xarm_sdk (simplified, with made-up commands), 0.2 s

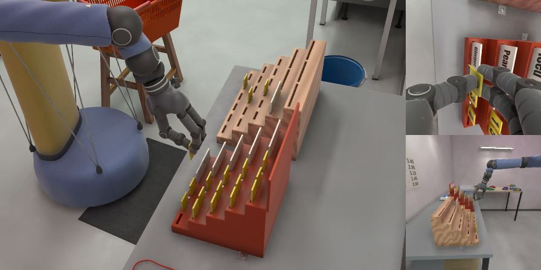R 692 -723 120, 37 -6 -93, 91 -16 38, 0, tips 0 -5 171, 15 15 179, -15 14 179. Base. Camera 938 -1644 1054, -16 71 -69, 98 18 -4
arm.set_servo_cartesian([692.5, -723.3, 120.3, 157.7, -0.1, 80.1])
arm.set_gripper_position(0)
arm.move_thumb(0.0, -4.8, 171.1)
arm.move_index(15.2, 14.6, 179.0)
arm.move_middle(-15.2, 14.4, 178.9)
base.move(0.0, 0.0, 0.0)

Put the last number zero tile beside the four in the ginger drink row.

arm.set_servo_cartesian([682.6, -776.7, 121.4, 157.6, 0.2, 79.9])
arm.move_thumb(0.0, 6.5, 165.4)
arm.move_index(15.2, 2.8, 174.1)
arm.move_middle(-15.2, 2.8, 174.1)
base.move(-0.1, -0.1, 0.0)
